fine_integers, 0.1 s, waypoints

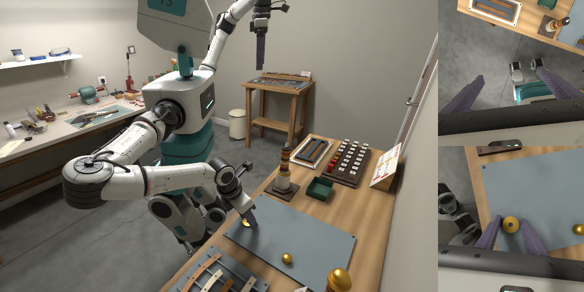R 340 -300 17, 27 26 -93, 69 -72 0, 48. L 337 160 439, 0 0 -100, 0 -100 0, 128. Base. Camera 389 -832 604, -22 85 -49, 97 22 -5
34025,-29962,1722,-27415,-10954,-5343,4760,33669,16026,43923,31397,24,12,12800,0,0,0

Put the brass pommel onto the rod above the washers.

34010,-29983,1776,-27458,-10948,-5290,760,33705,16058,43876,31396,25,9,12800,-4,-8,-2
